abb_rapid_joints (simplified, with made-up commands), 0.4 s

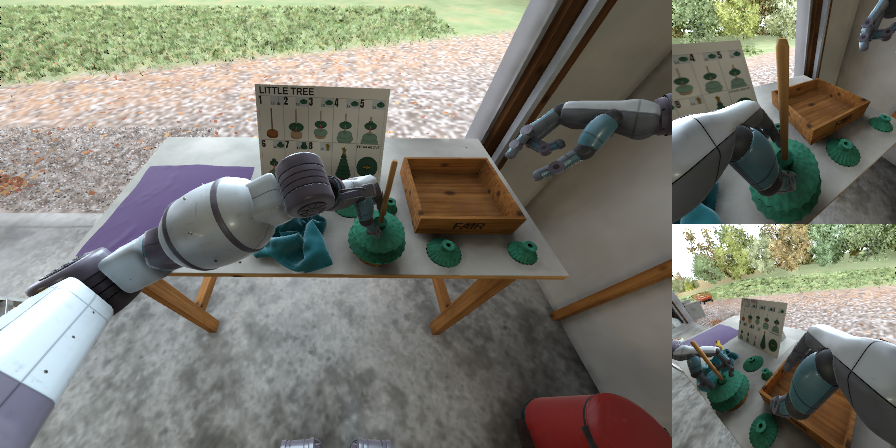R joints 95 88 -65 106 130 -55 -1, 619 -398 268, -21 61 -76, 94 33 1, 31, tips 21 23 153, 22 93 155, 9 54 93. L joints 76 34 -60 128 41 -72 73, 578 -105 122, -13 -48 -87, -96 27 0, 31, tips 22 -23 153, 22 -94 155, 9 -55 93. Torso joints 418. Base. Head 0 52. Camera 218 0 564, 62 0 -78, 0 -100 0
T_ROB_R: MoveAbsJ [94.6,87.7,-64.6,105.8,130.3,-54.5,-1.0], v10, fine, tool0;
T_ROB_R: g_MoveTo 30.6;
T_ROB_R: Set_thumb [21.0,22.8,153.5];
T_ROB_R: Set_index [21.7,93.5,154.9];
T_ROB_R: Set_middle [8.7,54.2,92.7];
T_ROB_L: MoveAbsJ [76.3,33.8,-60.0,128.0,40.8,-71.6,72.9], v10, fine, tool0;
T_ROB_L: g_MoveTo 30.7;
T_ROB_L: Set_thumb [21.9,-22.9,153.3];
T_ROB_L: Set_index [21.7,-93.5,155.2];
T_ROB_L: Set_middle [8.6,-54.5,92.5];
Set_torso [418.1];
Set_base [0.0,0.0,0.0];
Set_head [0.0,51.6];

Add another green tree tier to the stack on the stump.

T_ROB_R: MoveAbsJ [95.3,86.5,-63.9,105.6,128.0,-57.2,-2.4], v20, fine, tool0;
T_ROB_R: g_MoveTo 30.8;
T_ROB_R: Set_thumb [21.1,22.0,153.5];
T_ROB_R: Set_index [21.7,93.4,154.9];
T_ROB_R: Set_middle [8.7,54.2,92.9];
T_ROB_L: MoveAbsJ [77.5,35.0,-58.5,128.7,43.4,-72.3,72.4], v50, fine, tool0;
T_ROB_L: g_MoveTo 31.1;
T_ROB_L: Set_thumb [22.0,-22.8,153.3];
T_ROB_L: Set_index [21.3,-93.9,155.1];
T_ROB_L: Set_middle [8.6,-54.7,92.8];
